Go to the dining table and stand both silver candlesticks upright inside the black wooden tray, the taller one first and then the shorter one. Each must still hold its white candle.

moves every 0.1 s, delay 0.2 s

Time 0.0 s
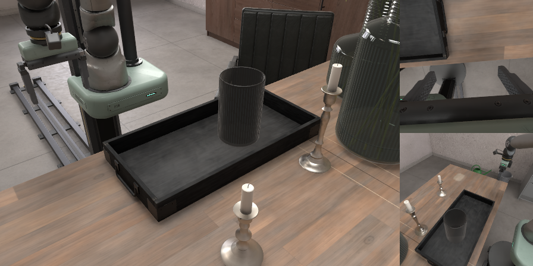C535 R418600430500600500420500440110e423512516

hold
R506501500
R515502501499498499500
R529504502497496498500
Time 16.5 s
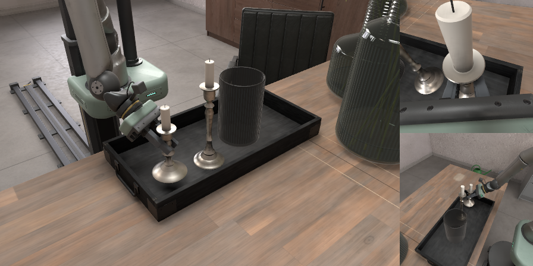C535 R482637423572558462454500411021e420525485

R500509500
R500507500500500500540
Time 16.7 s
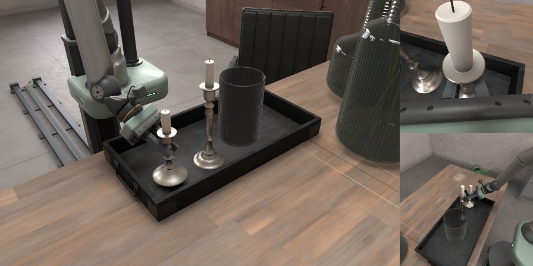C535 R482640423572558462454500411021e420526482

R500504500500500500540
R499501501500500500540
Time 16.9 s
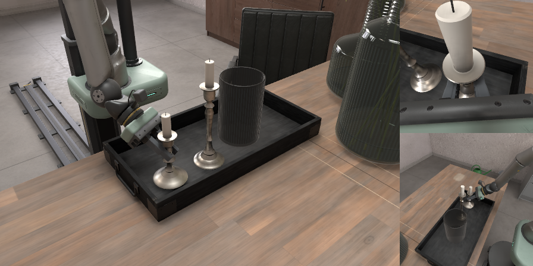C535 R482642423573557462454500411021e421527481

R499500500500500500521
hold
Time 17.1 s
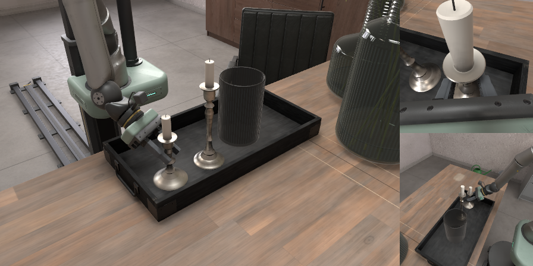C535 R482643423573557462454500411060e421527481

hold
hold
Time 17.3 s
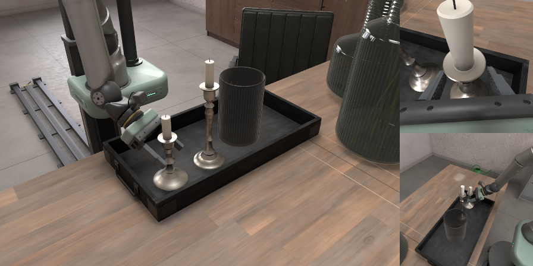C535 R481643423573557462454500411072e420527481

hold
R495496503
R488490507
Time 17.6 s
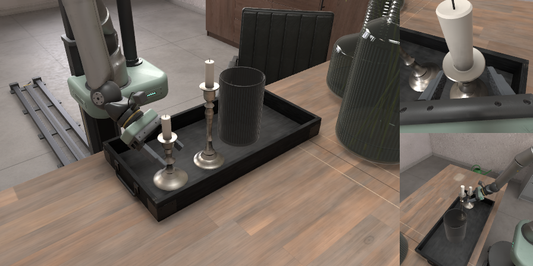C535 R481643423573557462454500411072e420527481

R479480511501500501500
R474472513501500502500
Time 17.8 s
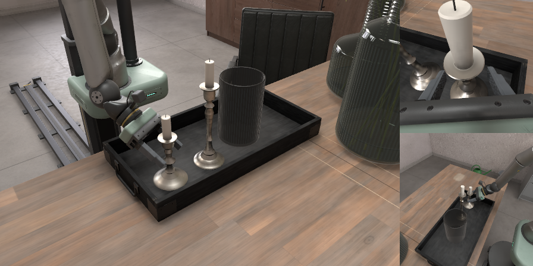C535 R479640425573557462454500411072e419525483

R473466515503500506500
R475463514505500510500
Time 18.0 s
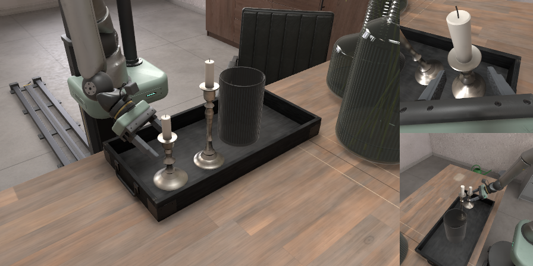C535 R473634428572559462454500411072e417521491

R480464511505500510500
R485468507505500509500
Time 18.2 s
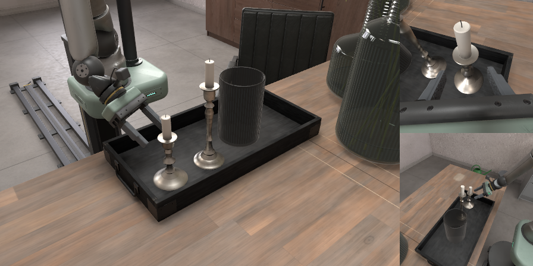C535 R468626431567565465454500411072e416515504

R490476504504500506500
R494484502502500503500
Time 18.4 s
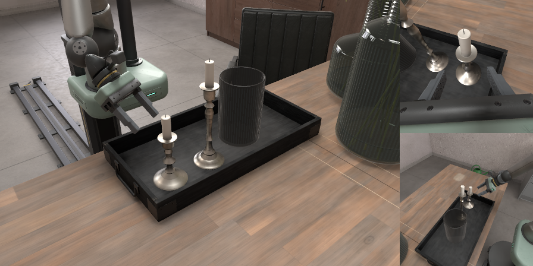C535 R464619433563571467454500411072e416512514

R498493500
R500498500
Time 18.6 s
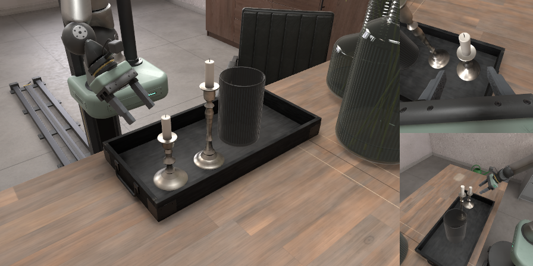C535 R462615433561573468453500411072e417511518

hold
hold
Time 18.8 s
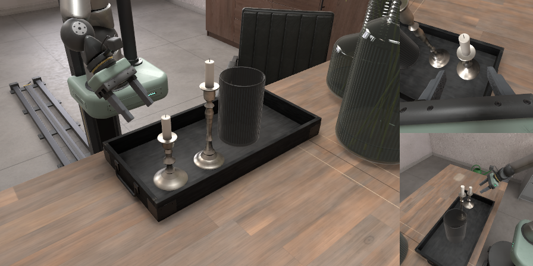C535 R462615433561573468454500411072e417511518

hold
hold
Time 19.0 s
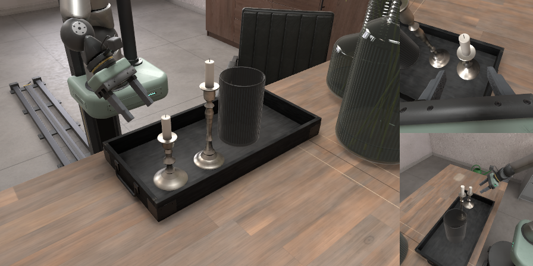C535 R462615433561573468454500411072e417511518

hold
hold
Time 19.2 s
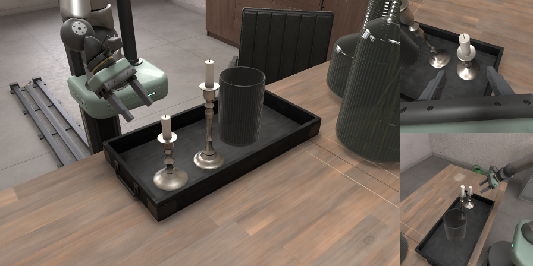C535 R462615433561573468454500411072e417511518

hold
hold
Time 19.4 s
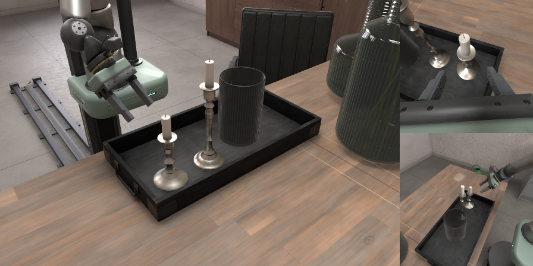C535 R462615433561573468454500411072e417511518

done
